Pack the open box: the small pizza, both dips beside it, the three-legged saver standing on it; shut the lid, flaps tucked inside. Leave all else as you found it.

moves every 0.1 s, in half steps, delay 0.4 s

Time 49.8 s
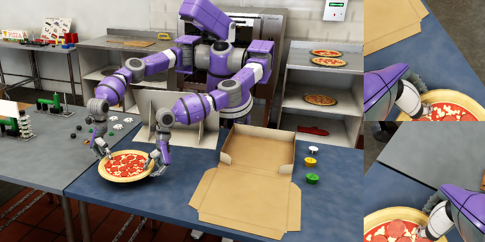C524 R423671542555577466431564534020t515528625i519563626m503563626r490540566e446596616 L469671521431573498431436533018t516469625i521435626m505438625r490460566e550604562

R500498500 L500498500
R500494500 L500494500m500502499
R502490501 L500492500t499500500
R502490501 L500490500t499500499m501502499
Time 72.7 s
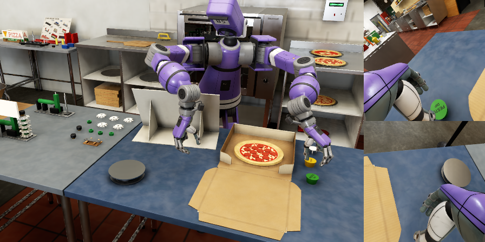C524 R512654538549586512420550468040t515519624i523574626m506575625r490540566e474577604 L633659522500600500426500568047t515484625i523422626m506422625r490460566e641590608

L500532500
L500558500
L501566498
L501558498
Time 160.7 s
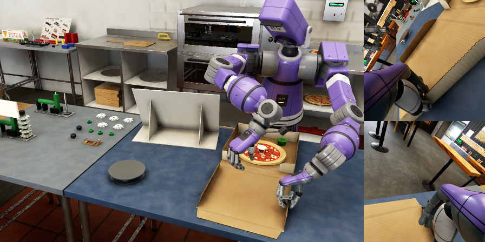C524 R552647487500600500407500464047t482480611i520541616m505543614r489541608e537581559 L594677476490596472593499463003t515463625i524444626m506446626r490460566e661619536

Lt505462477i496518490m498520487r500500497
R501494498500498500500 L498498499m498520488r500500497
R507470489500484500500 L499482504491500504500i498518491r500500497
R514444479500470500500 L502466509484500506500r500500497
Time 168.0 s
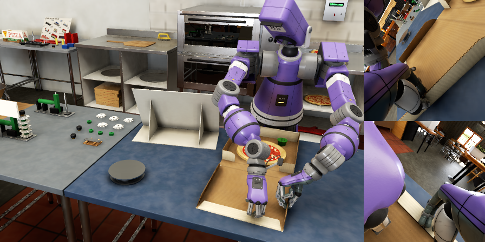C524 R566681467500600500484500401047t481480611i520542617m506543615r489542611e544604556 L593677476489596472593499462000t513460624i520448624m506448625r490457556e661619536

R491454479i499494497
R493454480i498490494 Li498508497m499517490
R497444487499496502500i498490494
R507432514500484508500i499496498 L502506501t501469484i498508497
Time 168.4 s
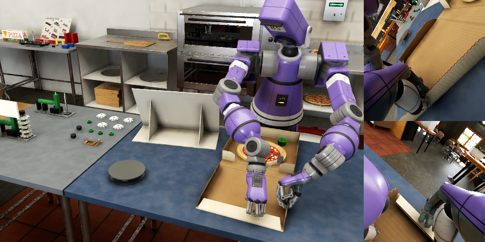C524 R565677465500600500484500401051t482480611i522548619m505543614r489542611e546602555 L593677476489596472593499463000t514460624i523448625m506448625r490457556e661619536

R515420539501474513500i500501501e444434523 L504502501
R518414550501470513500i501503502e445428529 L503500503
R521416555501470513500i501503502e450436532 L503492503498500501500
R522420558501468513500i500502501e456442534 L504474507488500505500
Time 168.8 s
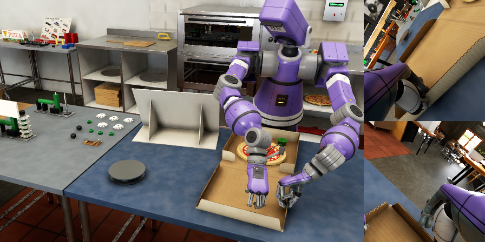C524 R564665462499600500487500401046t482480611i520538613m505543614r489542611e546597554 L593677476489596472593499463000t514459624i524447625m506448625r490457556e661619536

R522430559500466515500e463450532 L507458512480500507500
R522430559498466514500e466454534 L506450516477500510500e576504502
R523434562496466514500e468456535 L508448519474500512500
R521438561496466514500 L510440525472500511500
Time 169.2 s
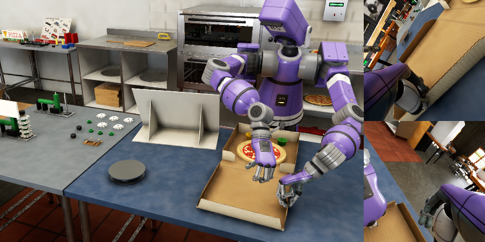C524 R567649471490599498506499400047t482480611i521541615m505543614r489542611e534583560 L594676477489595472593499462000t514459624i524447625m506448625r490457556e663620536

R521448561497466512500 L513438530470500513500
R521448561495466511500 L512438532467500514500
R522452559493468513500 L514440535469500515500
R522456559491468510500 L515444539470502513500t502470484i497509496
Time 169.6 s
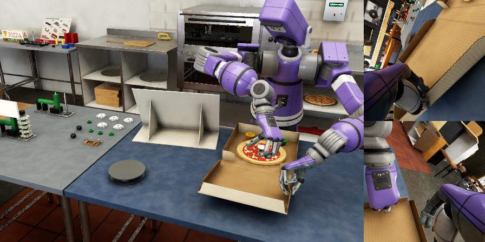C524 R572632485479597490534498406047t482480611i520541616m505543614r489542611e526572568 L595664480482587453593499463000t514459624i524447625m506448625r490457556e680621537

R522462559492466508500e477478539 L516450541470502513500
R519466561491466510500e477482539 L515450543470500513500
R519472561491468510500e473492540 L517452546470500513500i498510495
R519480561490466508500e475500539 L520458549470500513500
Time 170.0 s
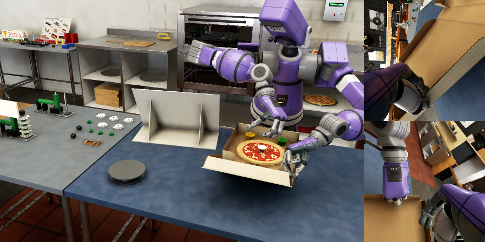C524 R577620498474594479557497418047t482480611i520541616m505543614r489542611e520566576 L598650486475571434593499463000t514459624i524447625m506448625r490457556e695622541

R519486561488466505500e475504541 L523462554470500513500
R519490561488466505500 L522460558467500514500
R518492550490472506500 L520466549472500511500
R509498527495486503500 L510482525486500507500
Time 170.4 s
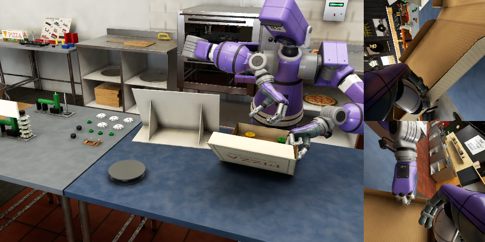C524 R581613511474590465576496435047t482480611i520541616m505543614r489542611e514563585 L602639496469551420593499463000t514459624i524447625m506448625r490457556e706624547

hold
hold
L500500500
Lt503470484i498510496
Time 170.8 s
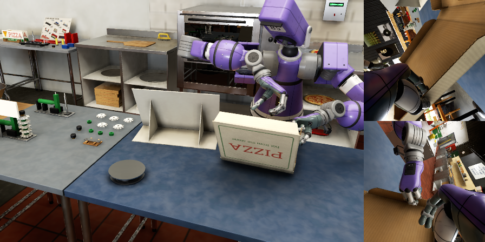C524 R585611522480585452589495454047t482479611i520541616m505543614r489542611e509565593 L606630506465530411593499463000t514459624i524447625m506448625r490457556e714629557

L500500500
B499500499
L499500496i497509496m499518489
L501500496498498499500 B498501499
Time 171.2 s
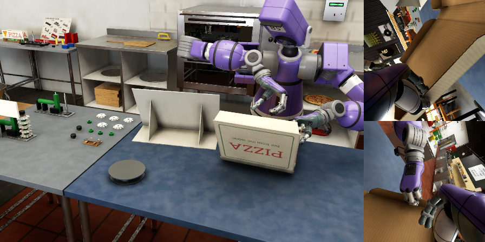C524 R585611522480586452589495454047t482479611i520541616m505543614r489542611e509565594 L606630506465530411593500463000t514459624i524447624m506448625r490457556e714630558

L502500494 B497502498
L502498494 B496502497
L500498492 B496501497
L500500492500498500500 B495502497
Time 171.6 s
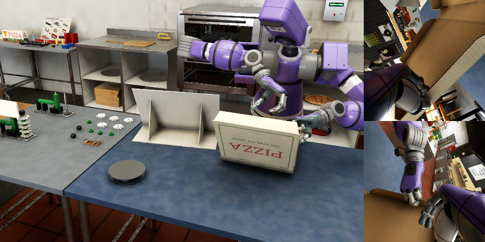C524 R585611523480586452589495454047t482479611i520541616m505543614r489542611e509565594 L606630506465529411593500463000t515459624i525447625m506448625r490457556e714630558

L499500489 B494502496
L501498488500498500500 B494502495
L503498488500498500500 B494503495
R498500499 L502500486500498500500 B493503495
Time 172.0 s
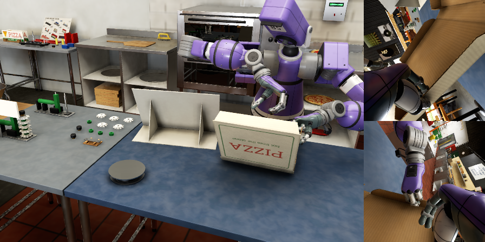C524 R585611525480586452588495453048t482479611i520541616m505543614r489542611e509565596 L606630506465529411593499463000t515459624i525447625m506448625r490457556e714630558

L502500484500496500500 B492503494
L500498484 B491503494
L500498484500498500500 B491504493
L501500482500496500500 B490504493
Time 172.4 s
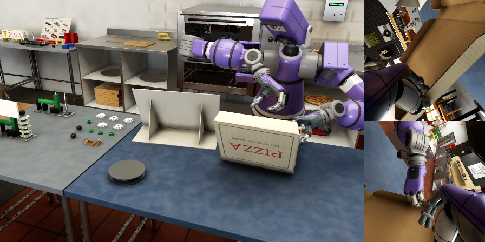C524 R585611528479586453588495452048t482479611i520541616m505543614r489542611e510565600 L606630506465529411593499463000t515459624i525447625m506448625r490457556e714629558

L501500482t504470485i496510496 B490504493
L501498480 B490504492
L501498480500496500500 B489505491
L502500478i497511495 B488505492
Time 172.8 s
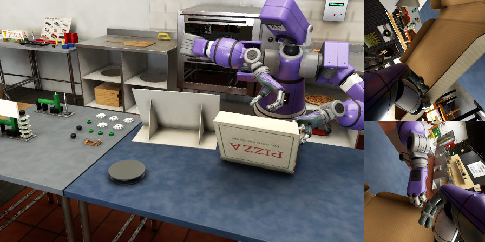C524 R585611532478586453586495450048t482479611i520541616m505543614r489542611e512565606 L606630506465530411593499463000t515459624i525447625m506448625r490457556e714629559

L502500476499496502500 B487505491
L500498475499496502500 B487505491
L500498475500496500500 B487505491
L501500473500496500500 B487505490
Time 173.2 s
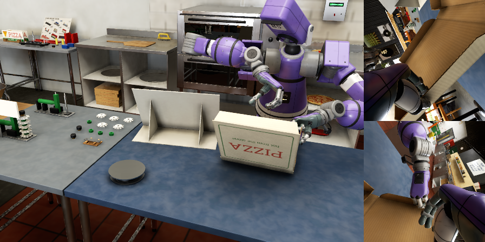C524 R585611537477586454585495448048t482479611i520541616m505543614r489542611e514565613 L606630506465530411593499463000t515459624i523447625m506448625r490457556e714628560

L501500473500496500500 B486506489
L501498473500496500500 B486506490
L503498474499494502500 B486506490
L501500471 B486506489
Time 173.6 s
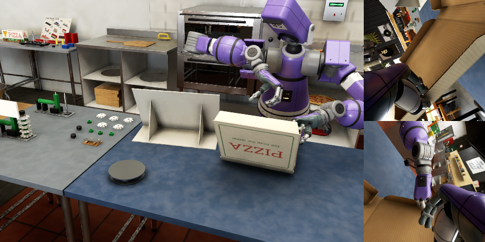C524 R586611544476586454584495446048t482479611i520541616m505543614r489542611e517565621 L606631506465530411593499463000t515460624i522447625m506448625r490457556e714628561

L502500469500496500500 B485506489
L501498471500494500500 B485506489
L501498473 B485506489
L502500469500496500500 B484506489
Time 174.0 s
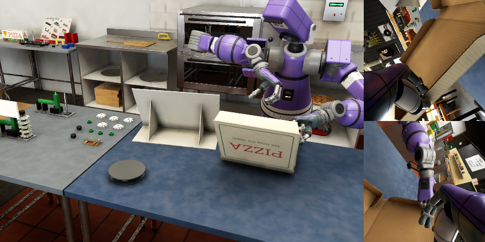C524 R587611551474586455582495443048t482479611i520541616m505543614r489542611e521565630 L606630506465529411593500463000t515460624i522447625m506448625r490457556e714627563

L502500469500494500500 B484507489
L502498469500494500500 B484507488
L502500469500496500500 B484507488
L502500468500496500500 B484506488
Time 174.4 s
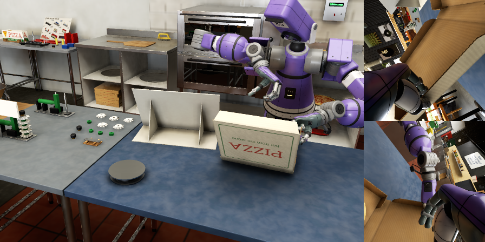C524 R588611558473586456580495440048t482479611i520541616m505543614r489542611e525565640 L606630506464529411593500463000t515460624i522447625m506448625r490457556e713626564

L502500469500494500500 B484506488
L502500469500494500500 B484507488
L499498471499496502500 B484507488
L502500469499496502500 B484506489
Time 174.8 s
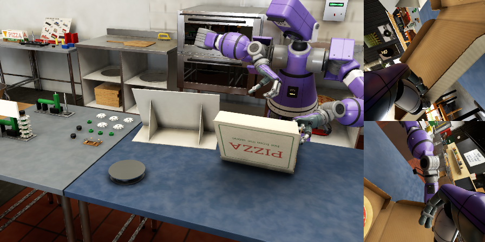C524 R590611566471586457578495437048t481479611i520541616m505543614r489542611e529565650 L606630506464529411593499463000t515460624i522447625m506448625r490457556e713624566

L502500469500494500500 B484506489
L501498471 B485506489
L500500469500496500500 B484507488
L502500469500494500500 B484507488
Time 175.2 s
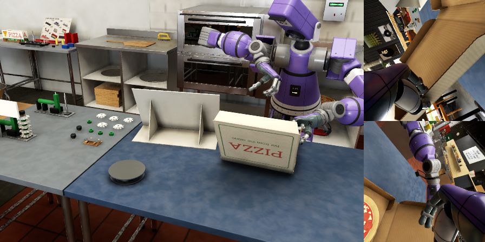C524 R592611573470586458575495435048t481479611i520541616m505543614r489542611e534565660 L606630506464529411593500463000t515460624i522447625m506448625r490457556e712623567

L503498474 B485506489
L501500471500496500500 B485506489
L499500471500494500500 B486506489
L501500473 B486506489
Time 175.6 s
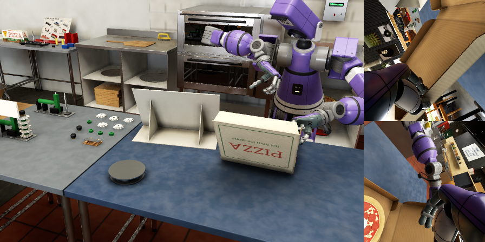C524 R594611581468586459573495432048t481479610i520541616m505543614r489542611e540565669 L606631506464529411593499463000t515460624i522447625m506448625r490457556e712621569

L501500473499496502500 B486506490
L501500473499496502500 B486506490
L502498476500496500500 B486505490
L502500476500496500500 B487505490
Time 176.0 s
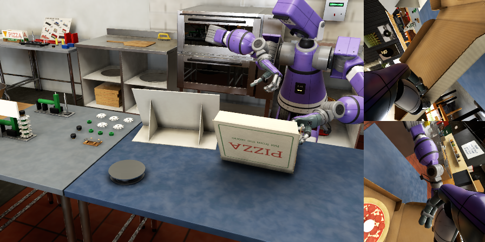C524 R596611588467586460571495429048t481479610i520541616m505543614r489542611e545565678 L606630506465529411593499463000t515460624i522447625m506448625r490457556e711619571

L500500475500496500500 B487505491
L500500477500496500500t503469484m499519488 B488505491
L500500477500496500500 B488505491
L500500477500496500500 B488505492
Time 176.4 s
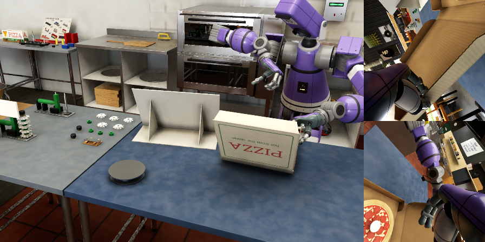C524 R599611594466586461568495427048t481479610i520541616m505543614r489542611e550565686 L606630507464529411593499462000t515460624i522447625m506448625r490457556e711617573

L501500480500496500500 B489504492
L501500480 B490504492
L501500482500496500500 B490504493
L500500484 B491504494
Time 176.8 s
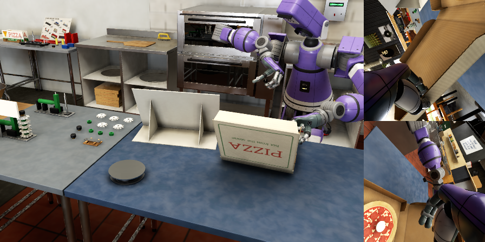C524 R601611600465586462566495425048t481479610i520541616m505543614r489542611e555565693 L606630507464529411593499462000t514460624i522447625m505448625r490457556e710615575

L500500484 B491504494
L500498484500498500500 B492503494
L502500484500496500500 B492503494
L501500488 B493503495
